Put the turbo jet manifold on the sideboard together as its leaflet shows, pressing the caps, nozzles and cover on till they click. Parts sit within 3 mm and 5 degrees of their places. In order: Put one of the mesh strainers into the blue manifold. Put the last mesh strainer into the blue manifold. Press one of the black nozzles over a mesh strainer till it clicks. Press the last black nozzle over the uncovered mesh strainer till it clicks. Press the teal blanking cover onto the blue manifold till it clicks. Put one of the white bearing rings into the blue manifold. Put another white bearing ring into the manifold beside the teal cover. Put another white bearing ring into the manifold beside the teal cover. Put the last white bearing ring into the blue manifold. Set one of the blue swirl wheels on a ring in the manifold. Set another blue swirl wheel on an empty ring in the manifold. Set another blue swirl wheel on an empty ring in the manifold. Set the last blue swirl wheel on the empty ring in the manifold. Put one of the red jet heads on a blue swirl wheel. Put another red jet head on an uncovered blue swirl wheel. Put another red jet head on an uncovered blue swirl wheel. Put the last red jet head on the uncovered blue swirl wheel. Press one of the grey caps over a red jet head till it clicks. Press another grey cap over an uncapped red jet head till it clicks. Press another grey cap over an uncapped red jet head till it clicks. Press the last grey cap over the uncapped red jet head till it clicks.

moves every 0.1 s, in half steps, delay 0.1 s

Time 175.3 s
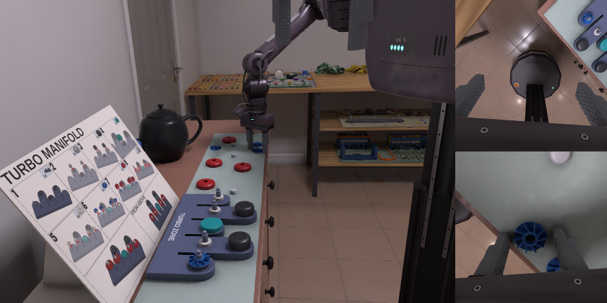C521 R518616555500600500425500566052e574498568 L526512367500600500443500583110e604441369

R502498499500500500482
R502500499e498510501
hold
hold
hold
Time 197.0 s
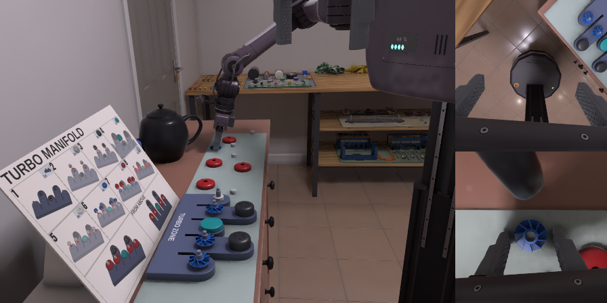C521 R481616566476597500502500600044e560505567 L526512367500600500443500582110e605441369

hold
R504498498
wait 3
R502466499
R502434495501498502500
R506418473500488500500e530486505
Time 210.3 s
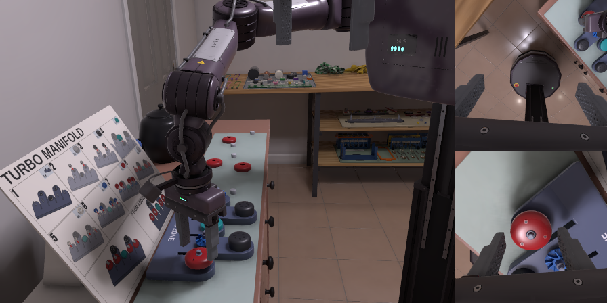C521 R481603397499600500424500565062e503506464 L526512367500600500443500582110e605441370

R521470600e477470594
R521486606499500498503e484482596
R521496606e490494600
R522498604
R523498605
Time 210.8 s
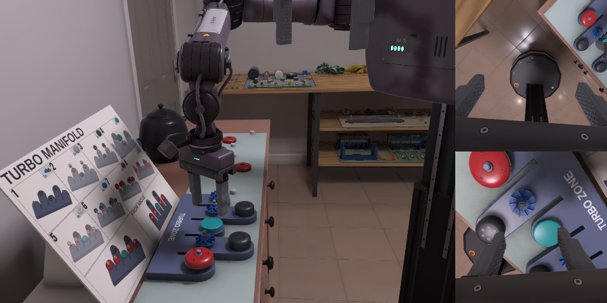C521 R486596423500600499424500565062e497499491 L526512367500600500444500583110e605441370

R523498605
R523500605
R522498604502500499500e526496587
R521498602
R523500601
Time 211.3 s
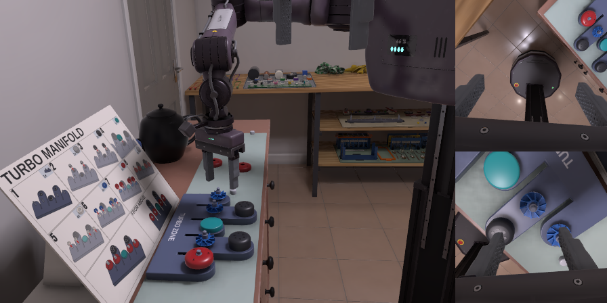C521 R492596455500600500424500565065e504499525 L526512367500600500443500582110e605441369

R524500603
R522498604
R522498604
R522498604
R522498604
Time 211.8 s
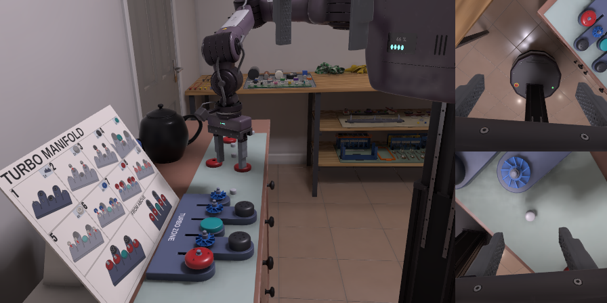C521 R497596481500600500424500565065e519502546 L526512367500600500443500583110e605441369

R523500601
R523506601
R523514599e584494540
R519530585
R513544566
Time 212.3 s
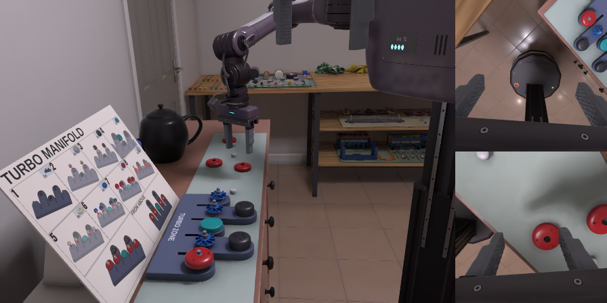C521 R503598512500600500424500565065e549504565 L526512367500600500444500583110e605441369

R507544536
R505536511
R503518501
R502504499
R504498498
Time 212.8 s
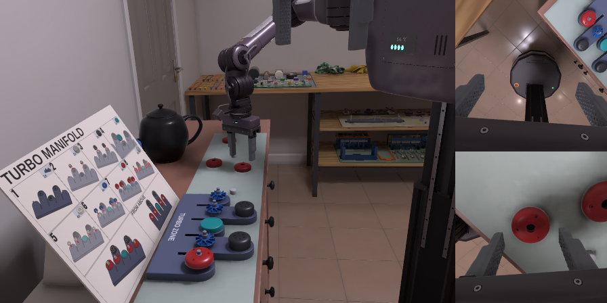C521 R504608518500600500424500565065e550503565 L526512367501600500443500582110e604441369

hold
hold
hold
hold
R501498497
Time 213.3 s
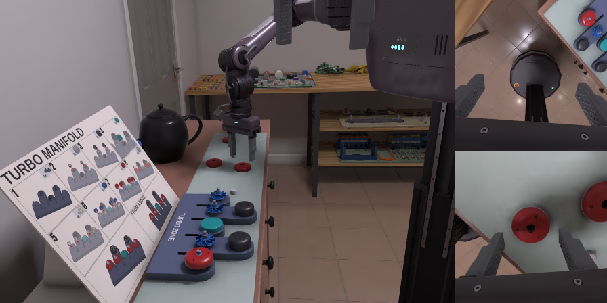C521 R504608518500600500424500565065e550503565 L526512367500600500443500583110e605441369

hold
hold
hold
R504520500
R504540500
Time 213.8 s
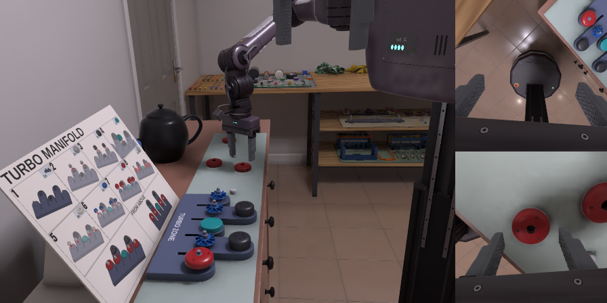C521 R504608518500600500424500565065e549503565 L526512367500600500443500583110e605441369

R502538499
R502526499
R502514499
R503502501
hold
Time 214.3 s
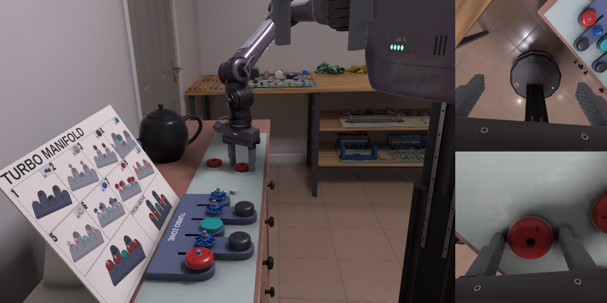C521 R504616518500600500424500565065e545503563 L526512367500600500443500583110e605441369

R504498500501500502483
hold
hold
hold
hold
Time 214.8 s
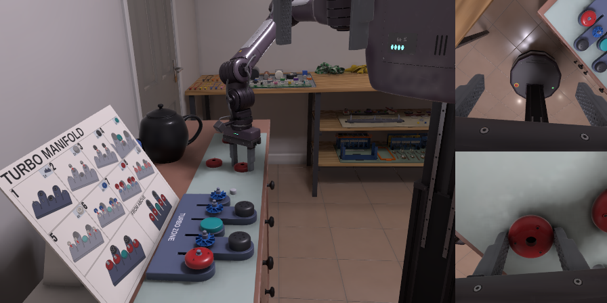C521 R504616518500600500424499565053e545503563 L526512367500600500443500583110e605441369

hold
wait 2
R504468498
R501438493e526502511
R497424473e510508502
R494424450e482510493
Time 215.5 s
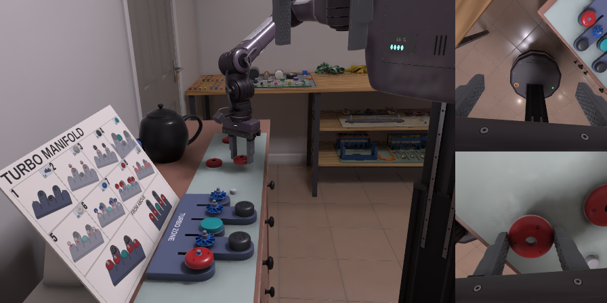C521 R503605516499600500424499566053e549504565 L526512368500600500443500583110e605441369

R488442425
R482464408499500498500
R481484399
R482494397
R485498398
